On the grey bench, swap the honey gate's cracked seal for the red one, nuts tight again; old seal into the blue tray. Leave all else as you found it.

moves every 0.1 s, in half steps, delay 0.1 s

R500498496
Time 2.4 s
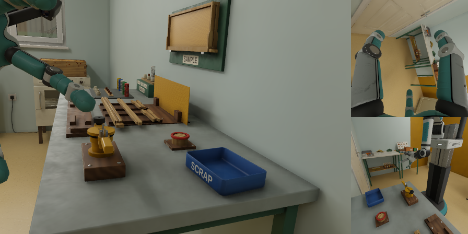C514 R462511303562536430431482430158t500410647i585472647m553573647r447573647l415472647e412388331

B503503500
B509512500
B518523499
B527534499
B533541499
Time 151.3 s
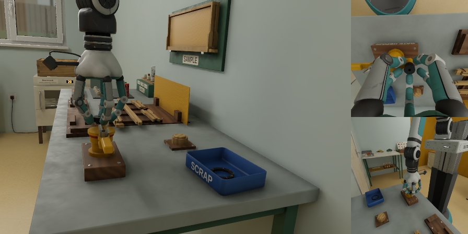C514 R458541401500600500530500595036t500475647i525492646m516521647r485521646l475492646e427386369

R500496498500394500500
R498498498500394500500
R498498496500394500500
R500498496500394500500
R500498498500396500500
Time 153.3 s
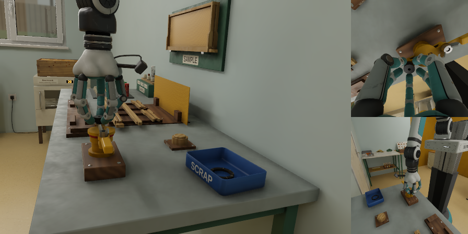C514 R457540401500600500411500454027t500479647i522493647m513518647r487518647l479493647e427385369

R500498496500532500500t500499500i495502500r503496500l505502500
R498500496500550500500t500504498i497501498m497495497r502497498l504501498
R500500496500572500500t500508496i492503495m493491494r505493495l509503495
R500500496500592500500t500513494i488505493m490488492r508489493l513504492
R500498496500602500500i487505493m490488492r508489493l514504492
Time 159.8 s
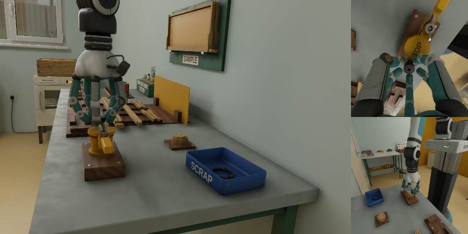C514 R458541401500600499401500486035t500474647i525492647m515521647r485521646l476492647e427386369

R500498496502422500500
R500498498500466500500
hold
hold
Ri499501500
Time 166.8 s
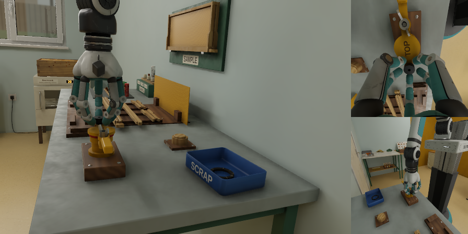C514 R458541401500600500406500535035t500475647i524492646m515520647r485521647l476492647e427386369

R500498498500396500500
R500498496500394500500
R500498496500394500500
R500498498500422500500
R500498498502466500500
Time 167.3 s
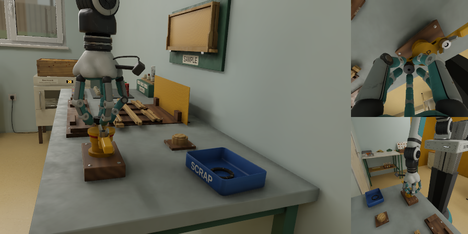C514 R458541401500600500412500453035t500475647i524492646m515520647r485521647l476492647e427386369

hold
R500498496500500500500
hold
R498498498t500501500i501500501l501500500
R498498498500502500500t500504500i498501501m497497500r502497500l504501500
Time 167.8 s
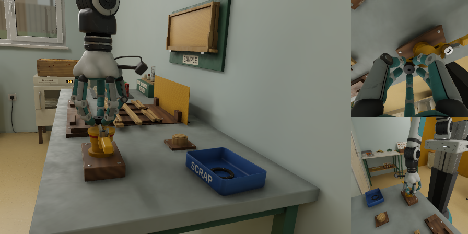C514 R458541401500600500412500453034t500475647i525492647m515520647r485521647l476492647e427386369

R500498498500504500500t500505500i494502500m495494500r504494500l507503500
R500498498500510500500t500505500i490503500m497496500r504494500l505502500
R500498496500516500500t500505500i494502500m497495500l506502500
R500498496500530500500t500505500i495502500m498498500r503495500l501500500
R500498496500550500500t500503499i497501498m497496498r502497498l505501498
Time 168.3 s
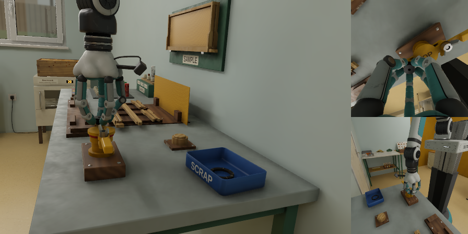C514 R458541401500600499404500471023t500480648i518494648m512516648r489515648l481494648e427386369

R498498496500574500500t500506496i492503495m494492495r505492495l510503494
R498500496500592500500t500510494i487505492m491488491r508488491l516505491
R500498496500602500500t500510494
R500496496500606500500
R500496496500606498500i488504493m492489493l514505492
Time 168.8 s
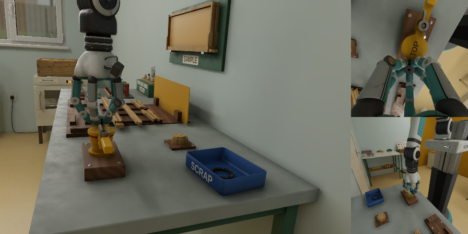C514 R458541401500600500413500549021t500481646i517495646m511515646r490515646l482494647e427386369

R498496496500604498500
R498496496500604500500
R500496496500606500500
R500496496500606500500
R498496496500606500500
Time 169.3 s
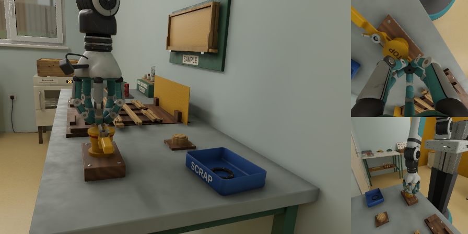C514 R458541401500600500504500600021t500481646i517495646m511515646r490515646l482495646e427386369

R498496496500606500500
R498496496500604500500
R498496496500604500500
R498496496500606500500
R498496496500606500500
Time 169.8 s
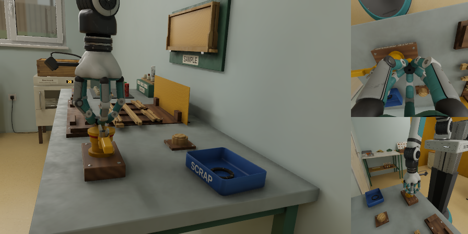C514 R458541401500600500581500559021t500481646i517495646m511515646r490515646l482495646e427386369

R498496496500606500500
R498496496500606500500m490490493l513503493
R498496496500606500500
R498496496500606500500
R498496496500606500500m489490492r504487493l513501493
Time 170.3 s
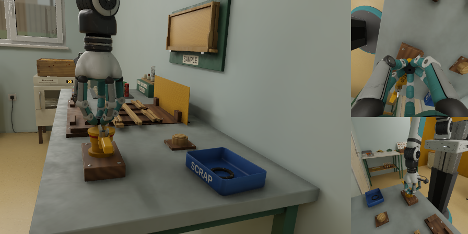C514 R458541401500600500589500455021t500481646i517493646m512514646r492516646l482497646e427386369

R500496496500604500500
R500496496500598500500i489508493m488491492r502486493l513499493
R498496496500588500500i490510493m487493493r501485493l514497493
R498496496500576500500i491512493l514496493
R498494496500564500500i491513493r499484493l515495493
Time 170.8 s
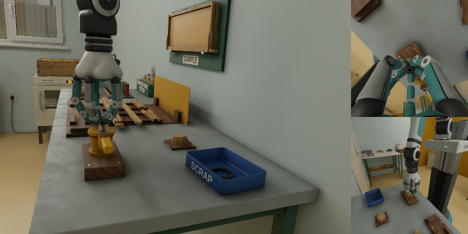C514 R458541401500600500533500406020t500481646i516490646m513513646r493517646l482498646e428386369

R498494496500550500500
R498496498500536500500i492515493m486495493r498483493l515493493
R498494498500522500500
Rl516492493
R498496498500504500500m485496494
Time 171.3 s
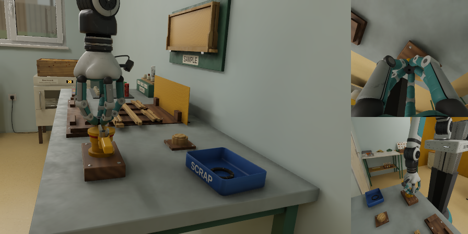C514 R458541401500600500506500400020t500481646i516490646m513512646r494517646l482498646e428386369

hold
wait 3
R498494496t500507497i493510496m490496496r500488496l511496496
R498494496500500500500t500502499i498503499m497499499r499496499l503499499
Rt500499500i501500500m501500500r499500500l499500500
R498494498500502500500m500501500r499500500
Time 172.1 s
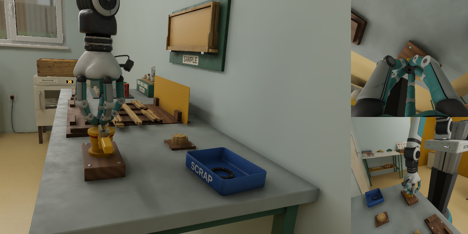C514 R458541401500600500506500400022t500480647i516489646m513514646r494518646l481498646e427386369

Rt500499499i501501499m500501499r498500499
R500494498i501501499r499500499l499499499
R500488498t500497499i503500499m501503499r497502499l497498499
R500480498t500493500i508500500m504507500r493506500l493496500
R500470496t500490501i512500501m505510501r490507501l490495501
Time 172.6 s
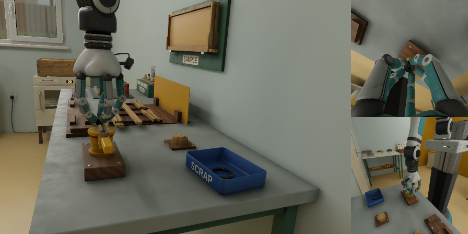C514 R457538401500600500505500400032t500475646i522489646m515518646r489521645l477495646e426384368

R502464500502500498500t500488501i513500501m506511501r490508501l488494501
R513464513507500493500t500488501i512499501m506511501r491509501l488494501
R527470527515500486500t500488500i512498500m507510500r492509500l488495500
R541468540522500479500t500488500i512497500m507510500r492510500l488495500
R552462551527500475500t500488500i512496500m507510500r492510500l488496500
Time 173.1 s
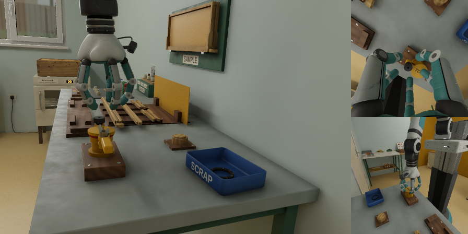C514 R464530407510599510505509401064t500459647i538488647m523532647r477533646l462488646e423379365

R557456556529500473500t500489500i512496500m507510500r492510500l488496500
R557452558531500470500t500489500i512496500m507510500r492510500l488496500
R555450556531500470500t500489500i512496500m507510500r492510500l488496500
R552448554531500470500t500488500i512496500m508510500r492510500l488496500
R550446551533500470500t500488500i512496500m508510500r493510500l488496500
